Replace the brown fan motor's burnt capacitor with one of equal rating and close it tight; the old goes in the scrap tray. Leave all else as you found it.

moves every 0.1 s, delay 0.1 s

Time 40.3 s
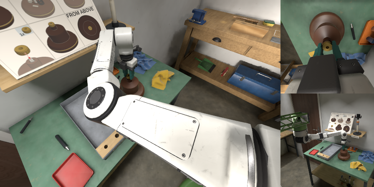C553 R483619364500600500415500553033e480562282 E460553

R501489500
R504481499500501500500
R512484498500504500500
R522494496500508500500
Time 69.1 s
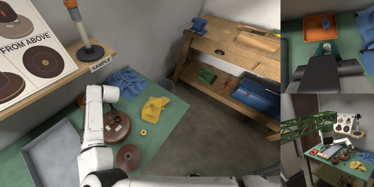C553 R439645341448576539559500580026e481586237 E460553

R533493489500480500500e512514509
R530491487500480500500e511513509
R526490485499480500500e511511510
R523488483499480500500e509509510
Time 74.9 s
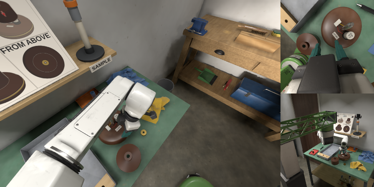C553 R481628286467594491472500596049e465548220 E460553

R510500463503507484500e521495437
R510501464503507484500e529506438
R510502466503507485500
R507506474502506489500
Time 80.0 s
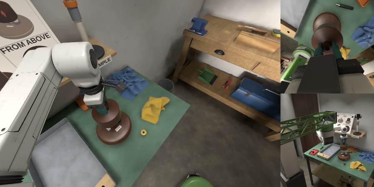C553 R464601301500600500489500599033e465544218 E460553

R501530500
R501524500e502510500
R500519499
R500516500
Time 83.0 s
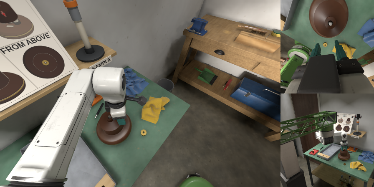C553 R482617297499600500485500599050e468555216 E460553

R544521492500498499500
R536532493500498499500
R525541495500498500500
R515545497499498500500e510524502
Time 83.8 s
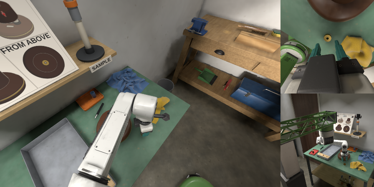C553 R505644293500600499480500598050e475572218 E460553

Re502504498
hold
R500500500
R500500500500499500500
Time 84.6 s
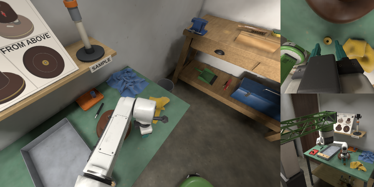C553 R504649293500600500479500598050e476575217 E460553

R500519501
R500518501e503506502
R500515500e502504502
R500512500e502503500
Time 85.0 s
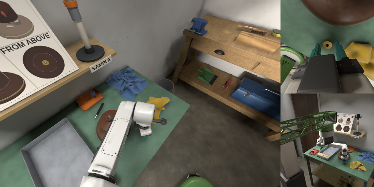C553 R504657294500600500479500598050e477578218 E460553

R500507500
hold
hold
R500499500501500500466
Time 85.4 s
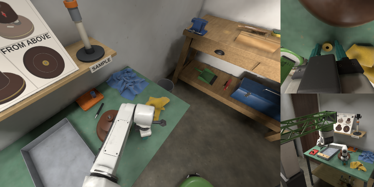C553 R504659294500600500479500598050e478579218 E460553

hold
R500500500500500500500
hold
hold
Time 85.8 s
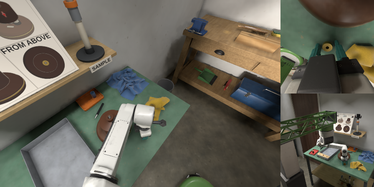C553 R504659294500600500479500598050e478579218 E460553

hold
hold
hold
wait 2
R500487500500497500500
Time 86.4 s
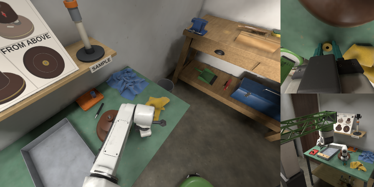C553 R504659294500600500479500598033e478579218 E460553

R500474500500493500500
R500460500500489500500
R501452500500487500500e493487497
R500446500500486500500e491485499
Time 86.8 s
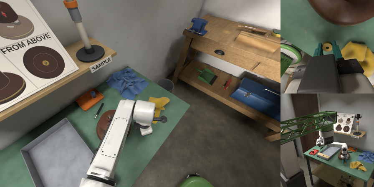C553 R504650294500600500470500595033e477577216 E460553

R498446500500485500500e492486501
R492449501500483500500e493487502
R483453503499482500500e492486502
R470464506500482499500e493485500
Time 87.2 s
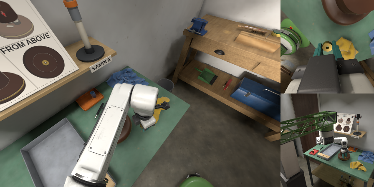C553 R503627294499600501450499586033e474571216 E460553

R458476508500483500500
R450487509500483500500
R448493509500484500500
R448497509500485500500
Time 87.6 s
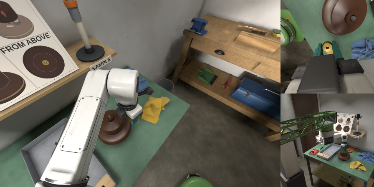C553 R487616297500600500429500571033e472565216 E460553

R451498508500487501500e495491505
R461499507500490501500
R473499505500493501500
R487500503
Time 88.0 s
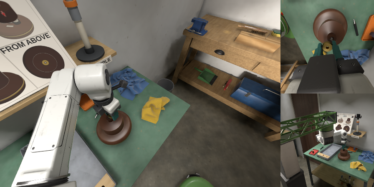C553 R467615300501600500417501556033e470562218 E460553

hold
hold
hold
R500505499501499500500
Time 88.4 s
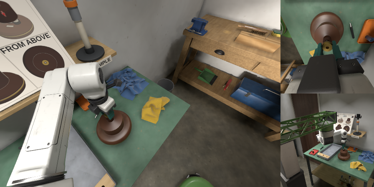C553 R464615301500600500416500554033e470562219 E460553

R500510499
R500510499500500500500
R500507500
R500506500
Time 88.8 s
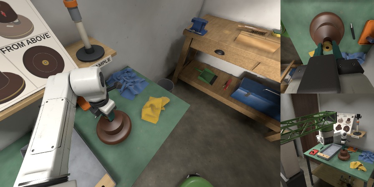C553 R464619300500600500415500553033e471564218 E460553

R500505500
R500503500
hold
hold
R500502500500508500500
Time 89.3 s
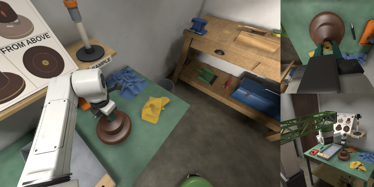C553 R464620301500600500415500553033e471565218 E460553

R499502500500518500500e498494499
R499502500500534500500
R499502500500548501500e495486499
R500502500500555501500
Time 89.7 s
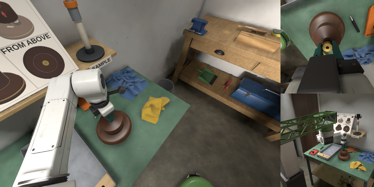C553 R464620301500600500432500573033e470563218 E460553

R500502500500556500500e494484501
R500502500500557500500
R500502500500557501500
R500502500500557501500e496487501
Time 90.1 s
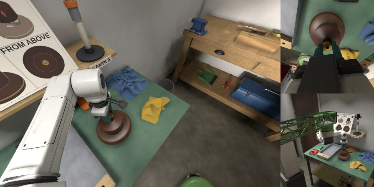C553 R464620301500600500505500600033e468557218 E460553

R500502500500557500500
R500502500500557500500e496486502
R500502500500557501500
R500502499500557501500
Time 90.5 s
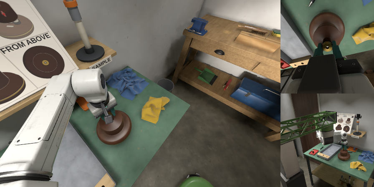C553 R464620301500600500582500557033e466551219 E460553

R500502499500557500500e498491500
R500502499500557500500
R500502499500557501500e498491502
R500502499500556501500
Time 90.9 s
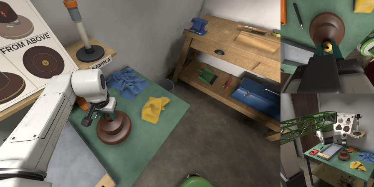C553 R464620301500600501599500489033e465547219 E460553

R500502499500557501500e498490502
R500502499500557501500
R500502499500557501500
R499502499500557501500e501505499
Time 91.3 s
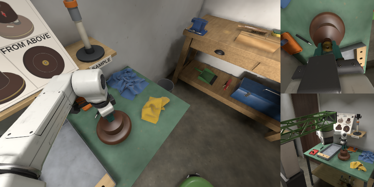C553 R464621301500600500552500414033e464543220 E460553

R499502499500557501500
R499502499500556501500
R499502499500553501500
R499502499500534501500
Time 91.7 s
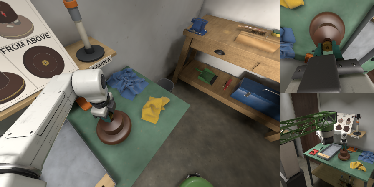C553 R464621301500600500483500401033e464544220 E460553

R499502499500514500500
hold
hold
R499501500500498500514
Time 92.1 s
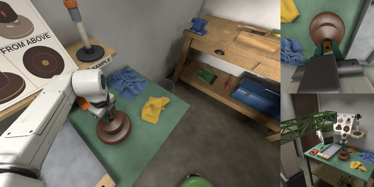C553 R464621301500600500454500411033e464543220 E460553

R499500500500493500510
R499500500500476500500e500500500
R499500500500459500500
R500500500500450500500
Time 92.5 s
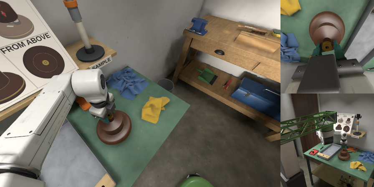C553 R464621301500600500476500403046e464543220 E460553

R500500499500447500500
R500499499500447500500e502508497
R501499500500447500500
R501500500500448500500e502508498
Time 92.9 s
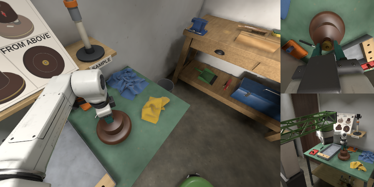C553 R464621301500600500541500409043e465547219 E460553

R500500501500448500500
R500500500500447500500e502508500
R500500500500447500500
R500499500500447500500
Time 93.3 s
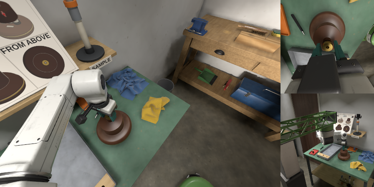C553 R464621301500600501596500472043e466551218 E460553

R501500500500447500500e503511499
R500500500500448500500
R500500500500448499500
R500500500500447499500e504512499
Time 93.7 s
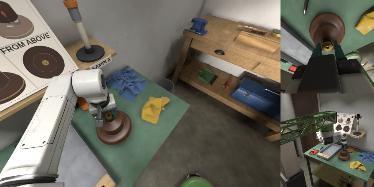C553 R464621301500600501589500546043e467555218 E460553

R501500500500447500500
R500500500500447500500
R500500500500447500500e505514500
R500499499500448500500
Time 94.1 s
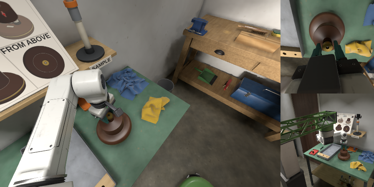C553 R464621301500600501531499595043e470561218 E460553

R501499500500448500500
R501500500500447500500e506515502
R500500500500447500500
R500500500500448500500e506514502
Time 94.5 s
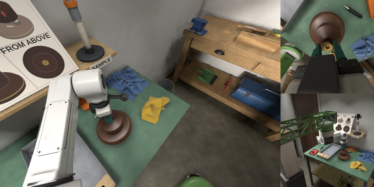C553 R464621301500600500457499590043e472567218 E460553

R500500500500451499472
R500500500500470500500
R500500500500494500500
R500500500500522500500
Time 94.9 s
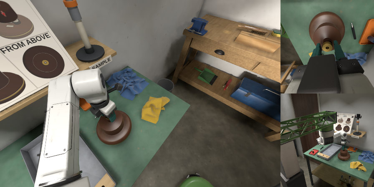C553 R464620301500600501416500555043e475573219 E460553

R500500500500542500500e493485498
R500500500500551501500
R500500500500553501500
R500500500500553500500e492481498
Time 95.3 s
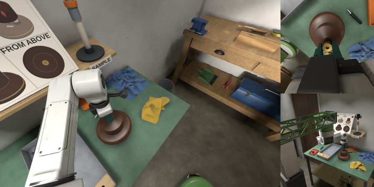C553 R464621301500600500461500592033e472568218 E460553

R500500500500553500500
R500500499500553500500
R500500499500553501500
R500500499500553501500e495485499
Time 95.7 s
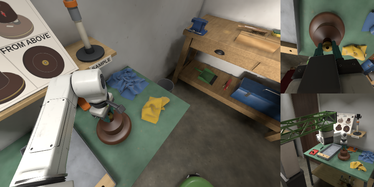C553 R464621301500600500536500593032e470562218 E460553

R500500499500553500500
R500500499500552500500
R500500499500552500500e496487500
R500500499500553500500
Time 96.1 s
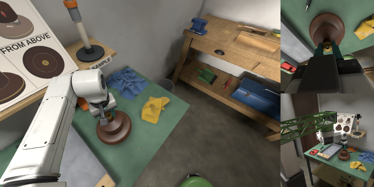C553 R464621301500600500590500543032e468556218 E460553

R500500499500553501500
R500500498500553501500e497488500
R499500498500553500500
R499500498500552501500
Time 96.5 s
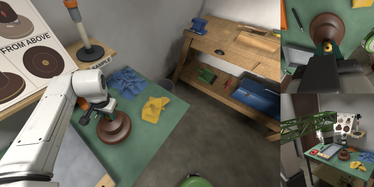C553 R464621301500600501595500467032e466551219 E460553

R499500499500552501500e497488501
R499500499500553501500
R499500499500553501500
R498500499500553501500e498490501
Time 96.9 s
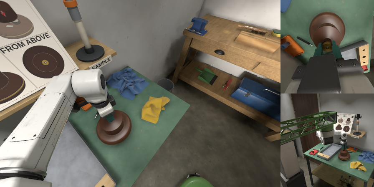C553 R464621301501600501554500416032e465547219 E460553

R498500499500553501500
R498500499500552501500
R498500499501549501500e499493501
R498500500501531501500
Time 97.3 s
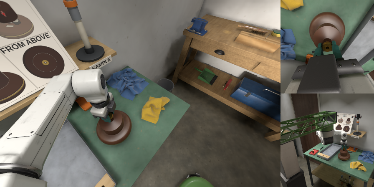C553 R464621301501600500472500404032e464544220 E460553

R498500500501512501500
hold
hold
R500500500500500500500
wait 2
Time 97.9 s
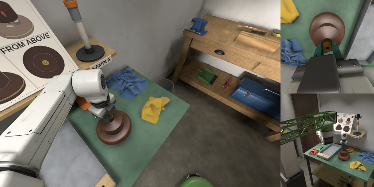C553 R464621301501600500454500411032e464542221 E460553

hold
R499500500500498500514
R498499500501493501511
R498499500501475501500
R500500500500458500500
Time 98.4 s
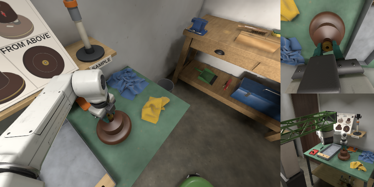C553 R464621301500600501461500408040e464542220 E460553

R501500500500449500500e501506499
R501500500500447500500
R500499500500447500500
R500500500500448500500e502508499
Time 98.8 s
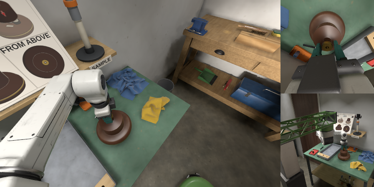C553 R464621301500600500523501403043e465545219 E460553

R500500500500448500500
R500500500500447500500
R500500500500447499500e502509499
R501500500500447499500
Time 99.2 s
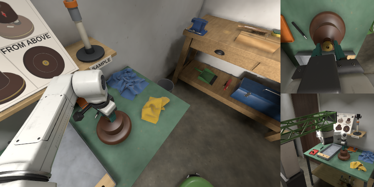C553 R464621301500600500589500454043e466550219 E460553

R501499500500447500500
R501500500500448500500e503510499
R500500500500448500500
R500500500500447500500
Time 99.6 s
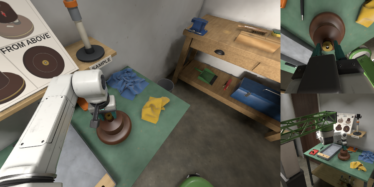C553 R464621301500600501598500519043e467554218 E460553

R500500500500447500500e504512499
R500499500500447500500
R500499500500448500500
R501500500500448499500e505514500
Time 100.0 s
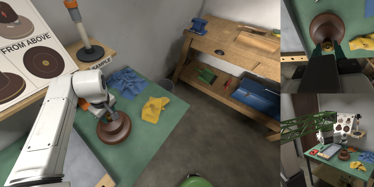C553 R464621301500600500549500587043e469559218 E460553

R500500499500447500500
R500500500500447500500
R500500500500447500500e506515501
R500500500500448500500
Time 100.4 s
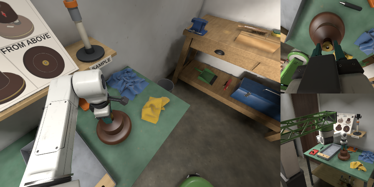C553 R464621301500600501475499597043e471566218 E460553

R500499500500448500500
R501500500500451500472e507515502
R500500500500470500500
R500500500500494500500
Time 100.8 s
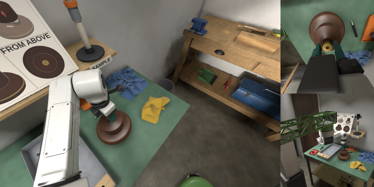C553 R464621301500600500418500557043e474572219 E460553

R500500500500522500500
R500500500500542500500e493485498
R500500500500551500500
R500500500500553500500
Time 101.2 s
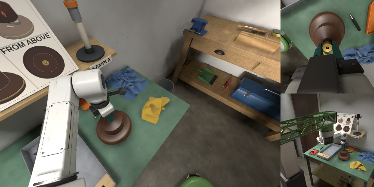C553 R464621301500600500444500583033e473570219 E460553

R500500500500553501500e493483498
R500500500500553501500
R500500500500553500500
R500500499500553500500e494484499
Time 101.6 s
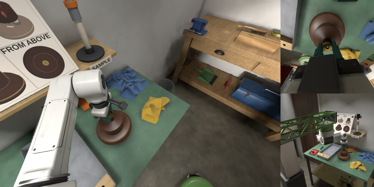C553 R464621301500600500518500598033e470563218 E460553

R500500499500553500500
R500500499500552500500
R500500499500552500500e496487500
R500500499500553500500
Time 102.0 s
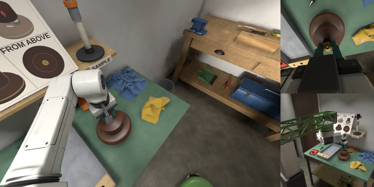C553 R464621301500600501581500559033e468557218 E460553

R500500499500553501500
R500500499500553501500e496486502
R500500499500552501500
R499500499500552501500
